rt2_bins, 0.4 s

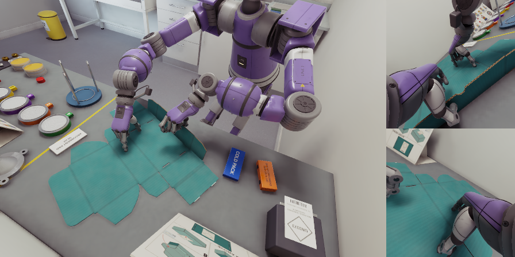R 657 -65 815, -7 15 -99, 89 45 0, 63, tips 15 -7 123, 15 97 126, 6 44 74, -10 40 66. L 533 35 853, 19 -4 -98, -96 18 -20, 33, tips 15 -13 109, 16 -79 109, 6 -43 74, -10 -40 66. Base. Camera 844 378 1378, -53 -42 -74, -68 73 8

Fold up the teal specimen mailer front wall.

0 128 128 128 128 128 128 91 128 128 128 128 128 128 128 128 128 128 128 128 161 127 121 128 128 128 177 128 126 127 128 128 128 128 128 128 128 128 128 128 128 128
